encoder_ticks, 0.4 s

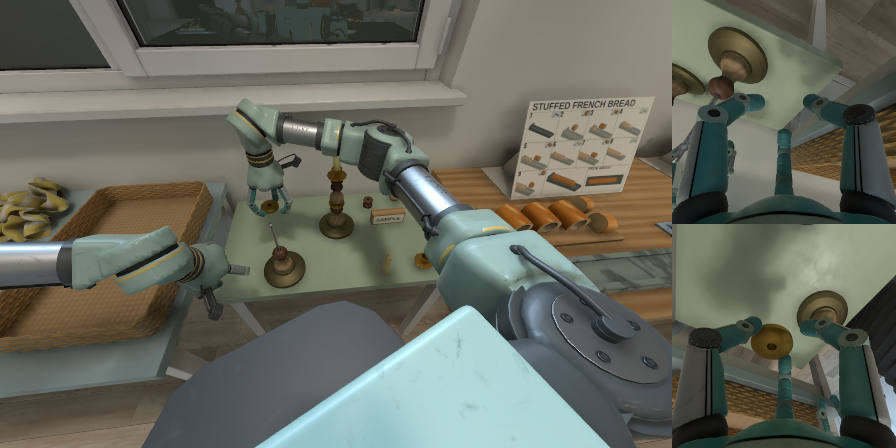R joints 85 20 -80 74 -137 119 37, 588 -107 874, 1 0 -100, -92 40 -1, 52, tips 0 -37 147, 25 15 146, -30 19 147. L joints 102 27 -114 129 -143 76 -150, 455 56 852, 40 -19 -90, -41 84 -36, 50, tips 0 33 147, 29 -17 147, -29 -16 147. Torso joints 284. Base. Head -29 48. Camera 96 -38 1318, 58 -32 -74, -48 -88 0
3017,2273,1138,2892,486,3397,2468,52,0,-37,147,25,15,146,-30,19,147,3212,2361,747,3520,421,2911,337,50,0,33,147,29,-17,147,-29,-16,147,284,0,0,2048,1721,2592

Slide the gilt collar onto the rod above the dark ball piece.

3102,2295,1140,3075,543,3485,2359,33,0,-27,145,19,11,144,-19,9,144,3213,2361,747,3520,423,2911,336,50,0,34,147,29,-18,147,-29,-17,147,283,0,0,2048,1723,2592
